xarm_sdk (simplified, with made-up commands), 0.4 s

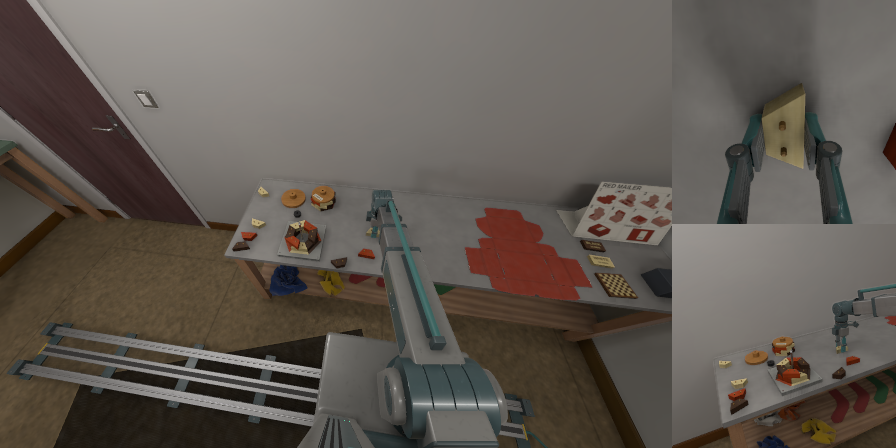R 664 83 19, 0 0 -100, -100 1 0, 32. Base. Camera 28 180 899, 60 8 -80, 14 -99 0
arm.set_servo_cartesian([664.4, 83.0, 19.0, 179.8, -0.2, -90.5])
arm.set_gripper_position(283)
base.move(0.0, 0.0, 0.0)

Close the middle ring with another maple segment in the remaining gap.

arm.set_servo_cartesian([652.8, 108.7, 49.9, 179.8, -0.2, -88.0])
arm.set_gripper_position(0)
